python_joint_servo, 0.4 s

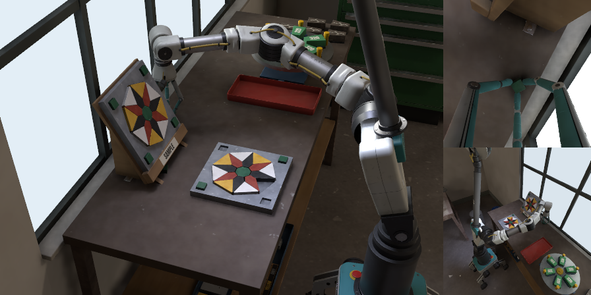R joints 127 29 -112 56 110 -89 39, 821 -318 817, -1 0 -100, 96 -27 0, 28, tips 0 -19 199, 17 10 199, -19 11 199. Torso joints 127. Base. Camera 278 1314 1974, 16 -77 -61, -98 -20 -1
arm.servo_j([2.221, 0.511, -1.956, 0.972, 1.920, -1.552, 0.673])
arm.gripper.move(0.028)
arm.move_thumb(0.000, -0.019, 0.199)
arm.move_index(0.017, 0.010, 0.199)
arm.move_middle(-0.019, 0.011, 0.199)
torso.move(0.127)
base.move(0.000, 0.000, 0.000)

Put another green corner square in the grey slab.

arm.servo_j([2.236, 0.511, -1.950, 0.972, 1.922, -1.571, 0.674])
arm.gripper.move(0.013)
arm.move_thumb(0.000, -0.013, 0.197)
arm.move_index(0.010, 0.006, 0.197)
arm.move_middle(-0.011, 0.005, 0.196)
